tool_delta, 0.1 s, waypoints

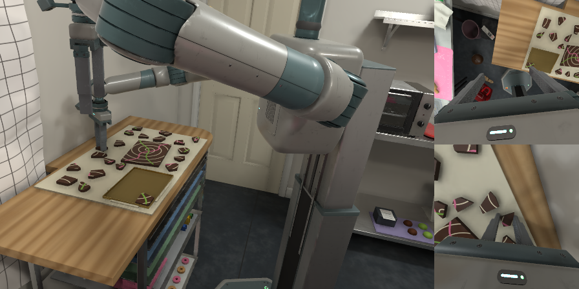R -451 605 1261, 0 100 0, -66 0 75, 37. L -265 222 708, 0 100 0, -14 0 99, 128. Base. Camera 634, 4 40 92, 100 -10 0

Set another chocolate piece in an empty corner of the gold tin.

R501498480500500501496 L500500500500500500500 B500500500
